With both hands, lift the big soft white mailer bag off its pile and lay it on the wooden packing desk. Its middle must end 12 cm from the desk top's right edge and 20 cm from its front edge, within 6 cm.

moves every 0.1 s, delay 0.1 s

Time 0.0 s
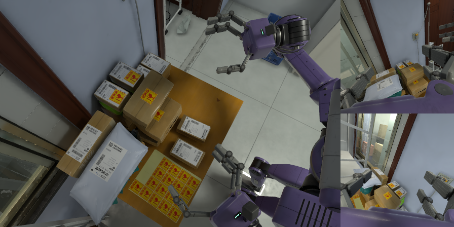C569 R528644358402507482482486597128e618707411 L512643274438507578578501562128e556689158

hold
R498503498502500500500 L496502499499499502500e510493494
R495508494504500500500e501500500 L490506498498499504500e524483487
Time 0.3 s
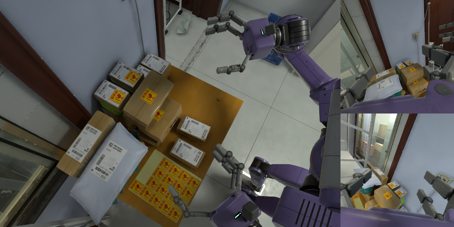C569 R528644358402507482482485597128e618707411 L511643274438507578578501562128e556689158

R494510492505500499500e495501499 L488509498497499506500e525484488
R492514490508500499500e494501499 L484513497495498508500e519487490
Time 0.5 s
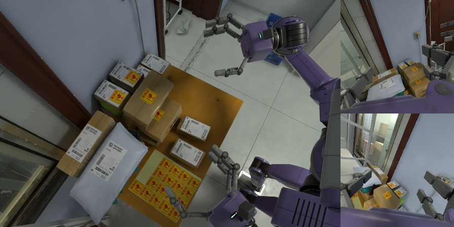C569 R527646356402508483482482597128e619706411 L509645273437507577577506563128e561685155

R486520485512500499500 L476518496493496512500e521483491
R483526481514500498500 L471523495492495514500e521475494
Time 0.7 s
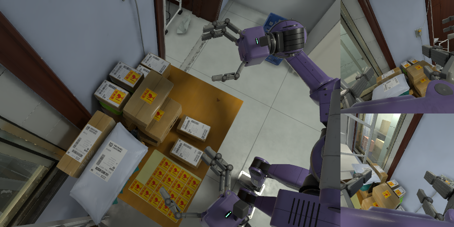C569 R525649354402509483482475595128e617707410 L505648273435505576575514564128e566682153

R483528480514499498500 L472526494490495514500e516475496
R483527480515499498500 L475527495489494514500e503488500
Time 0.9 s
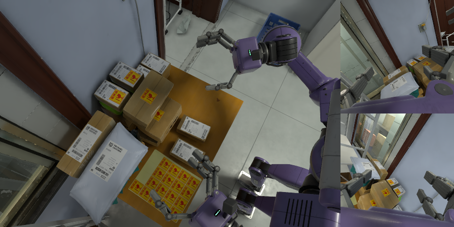C569 R521656349402513485481465592128e615707410 L498654271432503573571527565128e570676152

R483527479515499498500 L475527496488493513500
R482527479515499497500 L475526495488493512500e487512504
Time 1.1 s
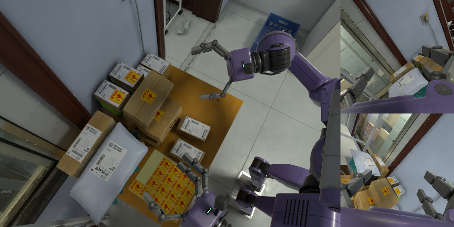C569 R517661345402515486480454587128e612707409 L493660271428502569564540565128e571673151

R482528479515498497500 L475526495487493511500e485516504
R483527479515498497500 L477526496486493509500e483516506
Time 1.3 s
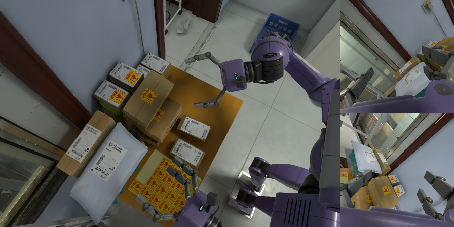C569 R513668340403519487478445580128e608706407 L487666269424502565556552564128e569676152

R484527480515498497500 L479527496485493508500e484515507
R483527480514498497462 L480527496485493507462e485511507
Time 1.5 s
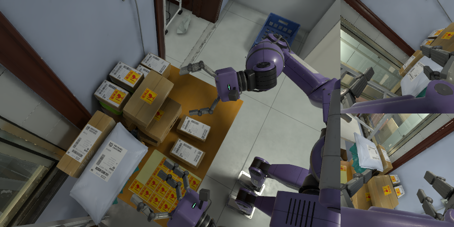C569 R509674335403522488476436573128e604706405 L482672268421503561549563560128e565679154

R482526479514497497500 L481527496485493506500e485506508
R483526478515497496500 L482527497484493505500e484504508
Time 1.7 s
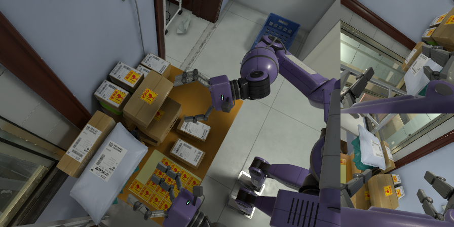C569 R505680331404526489474429565128e599706403 L478678267417506556542572555128e561682155

R483526479515497496500 L484527497483493504500e482509510
R483526480514497497500 L485527497483493502500e481510510
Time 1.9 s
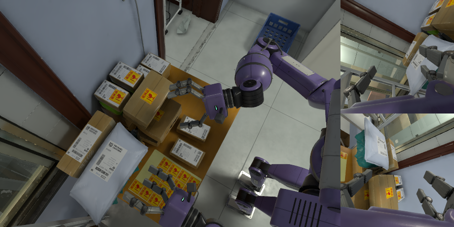C569 R501686326405529490470422555122e594706400 L474684267414509550536580547110e558684157

R483527479514496496500 L486527497483493501500
R483525479514496496500 L488527498483493500500
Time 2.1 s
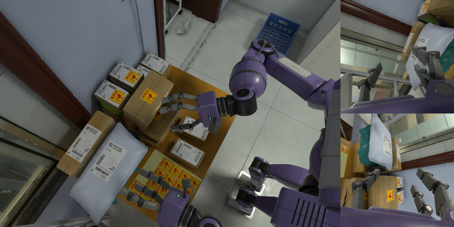C569 R497692321406533491467417546089e590706397 L470690266411514544533587538090e554686159

R484524479514496496500 L490528498483493498500e479498513
R484526479514496496500 L490527498483494497500e480489515
